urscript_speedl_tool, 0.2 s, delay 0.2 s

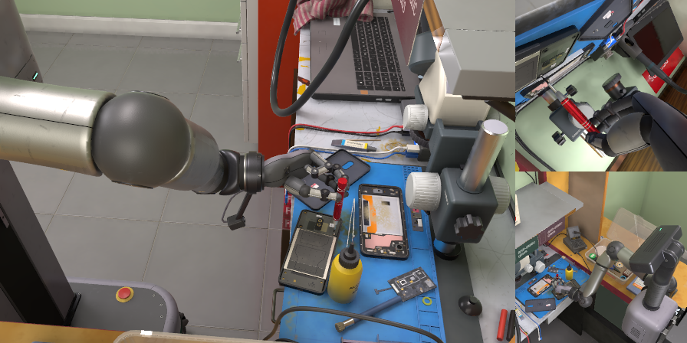R 120 540 503, 80 1 -60, 60 -1 80, 5, tips 12 30 104, 20 48 106, 4 48 106, -9 36 46. Camera 654, 0 70 71, 100 0 0

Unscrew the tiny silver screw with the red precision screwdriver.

speedl(in_tool([0.000, -0.007, 0.001, -0.49, 0.03, -0.02]), a=5)
rq_move(255)
set_thumb([0.000, 0.000, 0.000])
set_index([0.000, 0.000, 0.000])
set_middle([0.000, 0.000, 0.000])
set_ring([0.000, 0.000, 0.000])
